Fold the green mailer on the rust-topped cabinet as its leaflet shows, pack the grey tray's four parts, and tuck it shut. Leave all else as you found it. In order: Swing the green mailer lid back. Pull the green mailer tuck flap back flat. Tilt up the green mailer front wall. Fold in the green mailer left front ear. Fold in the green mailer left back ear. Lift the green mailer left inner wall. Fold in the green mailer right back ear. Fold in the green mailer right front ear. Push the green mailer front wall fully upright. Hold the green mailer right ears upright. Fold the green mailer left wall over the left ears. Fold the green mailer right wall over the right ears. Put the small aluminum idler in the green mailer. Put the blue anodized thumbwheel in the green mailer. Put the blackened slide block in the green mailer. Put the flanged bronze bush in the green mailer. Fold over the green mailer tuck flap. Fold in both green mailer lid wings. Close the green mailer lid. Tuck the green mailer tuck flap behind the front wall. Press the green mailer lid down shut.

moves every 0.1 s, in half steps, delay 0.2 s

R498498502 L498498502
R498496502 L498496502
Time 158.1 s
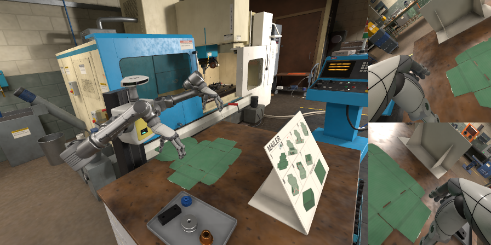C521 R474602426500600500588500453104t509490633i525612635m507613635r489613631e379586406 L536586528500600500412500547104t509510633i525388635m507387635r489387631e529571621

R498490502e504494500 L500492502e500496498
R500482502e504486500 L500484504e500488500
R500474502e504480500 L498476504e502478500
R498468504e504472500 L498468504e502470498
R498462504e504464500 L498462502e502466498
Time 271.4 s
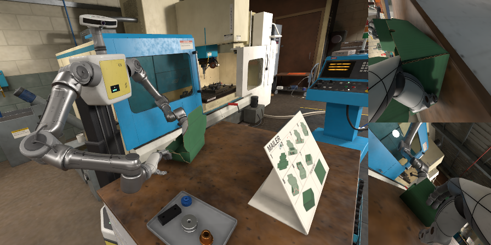C521 R463624430546571553516434574055t513515634i525586635m507587635r489586631e362566388 L508632506577559477541481589003t517459634i524439633m507440635r489442630e441589615

R512470536504500496500 Lt504468484
R516468544506500496500 Lt504468484
R518470546506498498500 Lt504468484
R520472546506498498500m500502500e518502502 Lt504468484
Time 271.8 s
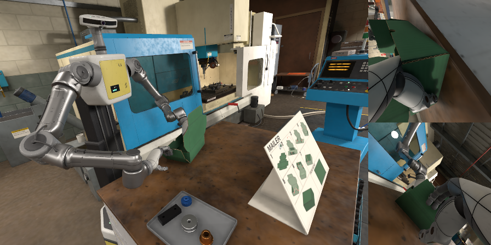C521 R465619435547569555515433572054t513515634i525586635m507585636r489586631e362566388 L508632506577559477541481589003t517460634i524439633m507440635r489442630e441589615

R522476546506498496500e520504504 Lt504468484
R524480548 Lt504468484
R524482550504500498500 Lt504468484
R524490552 Lt504468484
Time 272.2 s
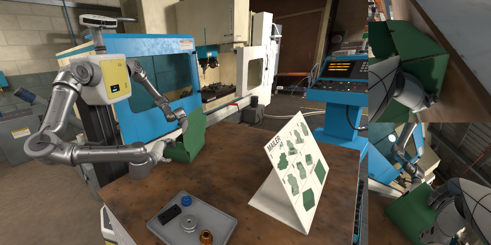C521 R469614445548566558513429570055t513515634i525586635m507586635r489586631e365567389 L508632506577559477541481589003t517460634i524439633m507440635r489442630e441589615

R524500550500500500500 Lt504468484
R524510550496500500500m500499500e530510510 Lt504468484
R522522546492502504500e530504506 Lt504468484
R518534542486504508500i500504501e530496500 Lt504468484
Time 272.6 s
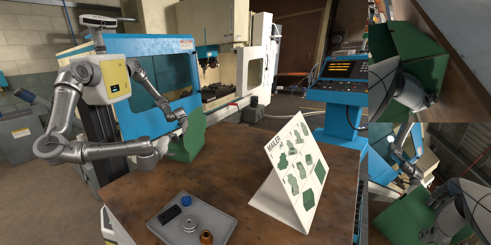C521 R474613455548565559512429569054t513515634i525584635m507587636r489586631e369570392 L508632506577559477541481589003t517460634i524439633m507440635r489442630e441589615

R514534534482506508500e526488494 Lt504468484
R506520518i500502501e516488492 Lt504468484
Re506496498 Lt504468484
Ri500499500m500499500r500499500 Lt504468484
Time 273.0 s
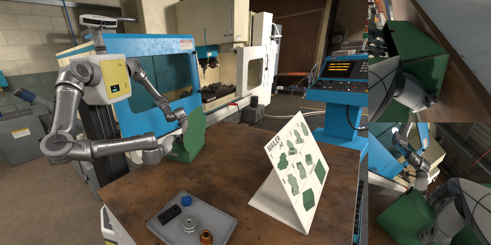C521 R478619462546573551518436575058t512513634i525588636m507586636r489586631e375569392 L508632506577559477541481589003t517460634i524439633m507440635r489442630e441589615

Rt500508500i500496499m500498499r500495500 Lt504468484
R500504504496500502500t501509500i500495499 Lt504468484
R500506504484504504500t501509500 Lt504468484
R500508504474506508500t500508500m500499500 Lt504468484
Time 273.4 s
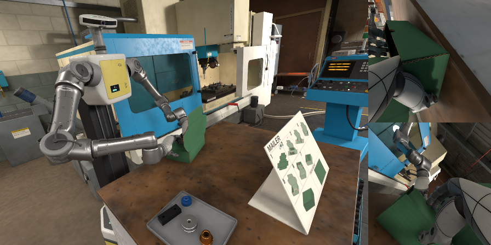C521 R478619462546573550518437575057t512513634i525587636m506585635r489583631e376568391 L508632506577559477541481589003t517460634i524439633m507440635r489442629e441589615

R502510504470508510500t500506500 Lt504468484
R506516500470510510500t500504500 Lt504468485
R510516496474510506500t500505499i500495500m500497500r500497500e584400471 Lt504468485
R506508506482504504500t499505499i500494500 Lt504468485
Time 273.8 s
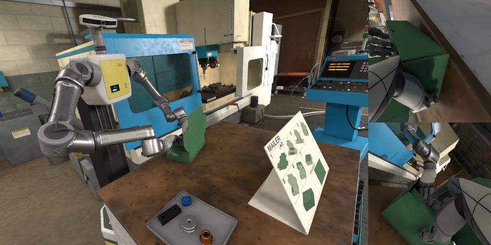C521 R478622462544583534525453585050t513518634i525585635m506584635r489581631e382557385 L508632506577559477541481589003t517460634i524439633m507440635r489442629e441589615

R502504508482502504500t500505499m500497500r500497500 Lt504468484
R506514500476508506500t500507499m500498500r500498500 Lt504468484
R512522492472512508500t501509499i500499500m500498500 Lt504468484
R516528492470514510500t500507500i500498500r500498500 Lt504468484
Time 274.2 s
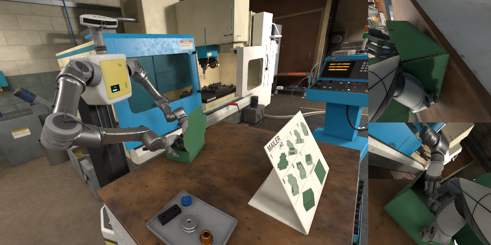C521 R479624462541589519529467590045t514519634i525581635m506580635r489578631e389549382 L508632506577559478541481589003t517460634i524439633m507440635r489442629e441589615

R520528492470514510500t500505500i499496500m500498500 Lt504468485
R522528490470512512500t500504500i499495499r500498500 Lt504468485
R520524488470512512500t500506499i499494499m500497500r500498500 Lt504468485
R514516488480508508500t500507499i500494499m500497500r500498500 Lt504468484
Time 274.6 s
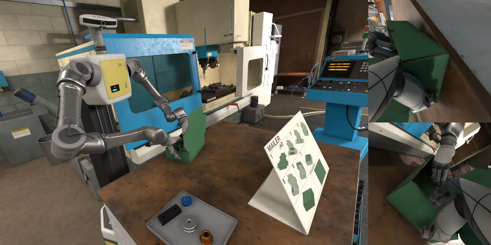C521 R482629460535594497539488591039t514524634i525581635m506578635r489576631e386563390 L508632506577559478541481589003t517460634i524439633m507440635r489442629e441589615

R504506492t499507499i500494500m500497500r500498500 Lt504468484
R498500492t499508499i500494500m500497500r500498501 Lt504468485
R498500492t499509498i500493499m500496499r500497501 Lt504468485
Rt499509498i500491498m500495499r500497500 Lt504468484
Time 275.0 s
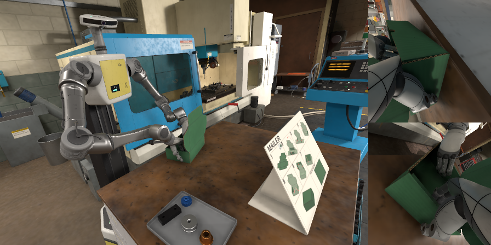C521 R485632458530594485543500590031t515528633i525577635m506575635r489574631e390567394 L508632506577559478540481589003t517460634i524439633m507440635r489442629e441589614

R500500496t498509498i499490498m500495499r500497500 Lt504468484
R498500494t498510498i499490498m500495499 Lt504468485
R498500494t498511497i499490498m500495499r500498500 Lt504468485
R498500494t498512496i499488497m500493498r500497500 Lt504468485
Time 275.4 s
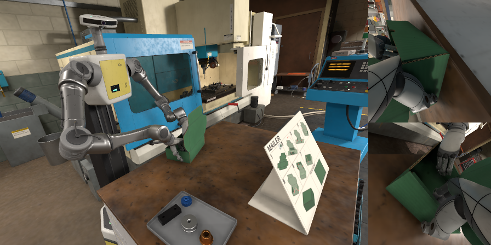C521 R484632457530594485543500590025t516532633i525574635m507573635r489570631e389566393 L508632506577559478540481589003t517460634i524439633m507440635r489442629e441589615

R498502492t498513496i499487497r500496499 Lt504468484
R498502492t498514496i499486497m500492498r500495498 Lt504468484
R498500490t497514496r500495498 Lt504468484
Rt497515495i498485496 Lt504468484
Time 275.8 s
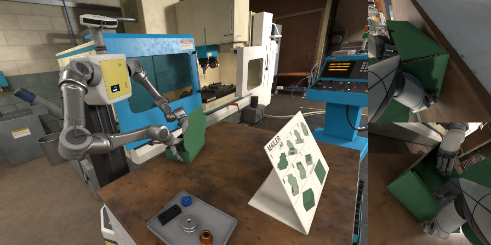C521 R484632456531594486543500590023t516534633i525574635m507572635r489569632e389566393 L508632506577559478540481589003t517459634i524439633m507440635r489442629e441589614

Rt497516495m499491497 Lt504468484
Rt497517494i498484495m499490497 Lt504468484
Rt497518494 Lt504468484
Rt497518494i499486496r500497499 Lt504468485
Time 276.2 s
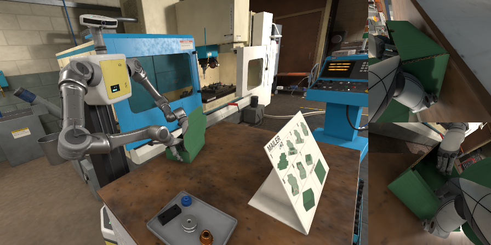C521 R484632456530594486543500590016t517537632i525570635m507569634r489567631e389566392 L508632506577559478540481590003t517459634i524439633m507440635r489442629e440589614

Rt496519493i499487496m500493498r500497499 Lt504468485
Rt496519492i498488496m500493498 Lt504468484
Rt496520492i498488496m500493498 Lt504468484
Rt496521491i498489496 Lt504468484
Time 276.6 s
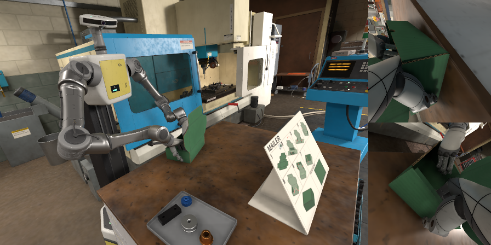C521 R484632455530594485543501590005t517541632i525563633m507563633r489564630e389566392 L508632506577559478540481589003t517460634i524439633m507440635r489442629e441589614

Rt496522491i498488496m499493498 Lt504468485
R500500504498500494500t495523490 L502512502498500494500t503471487i499512495m499507496
R498500504494500486500t494520492i499489497 L502514502492500498500t503474489i499510496m499506497
R496502504490500478500t493517493i500491497 L502514504486502502500t502476490i499509497r500499501
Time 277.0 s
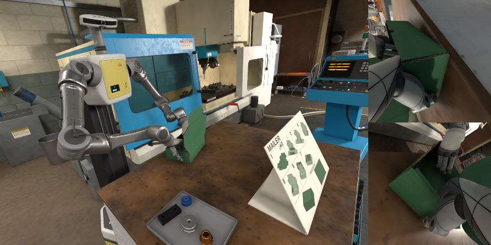C521 R484632455531594485543500590004t517542632i524562634m506562634r489564630e389565392 L508632506577559478540481589003t517460634i524439633m507440635r489442629e441589614

R496504504488500476500t493516494i500492497r500500501 L502514504482504502500t502477491i499508498m500505498
R496506504486500474500t492515494i499493497m500495497 L502514502480506502500t502478491i499507498m500504498
R496508504486500474500t492515494i499494498m500495498 L502514504480506502500t502478492r500501500
R498508504486500474500t492514495i499495499r500499500 L504514504482508502500t502478492i500505498
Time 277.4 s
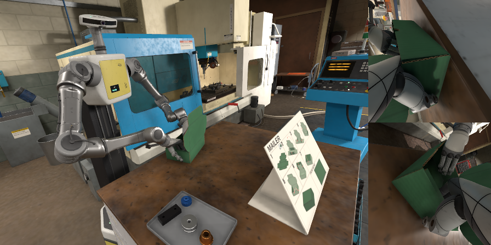C521 R484632455542588480543500590005t517541632i525561634m506562634r489563630e382571395 L508632505575561474541489591004t517461634i524441633m506441634r489441630e441588616

R498510502486500474500t493514495i499496499m500496498 Lt502478492
R500512502486500474500t493515495i499495499m500495498 Lt502478492
R500512500486500474500t493515495r500499500 Lt502478492i499504498
R500514500486502476500t493515494 Lt502478492
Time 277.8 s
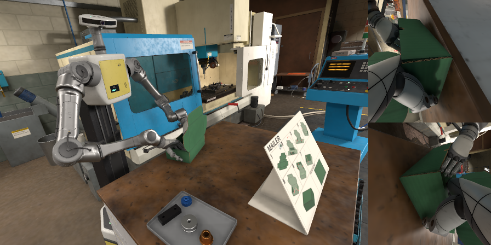C521 R483632455559576472543499590005t517540633i524561634m506561634r489563631e372580402 L508632505573562470540497592005t516462634i524442633m506441634r489441631e441588617

R500516500486502476500t493516494m500495497 Lt502478492
R498516500486500480500t493516494m500494497r500499500 Lt502478492
R498518500t501517494i499492497m500496498 Lt502479492
R500518498492498486500t501517494m500496499 Lt502479492
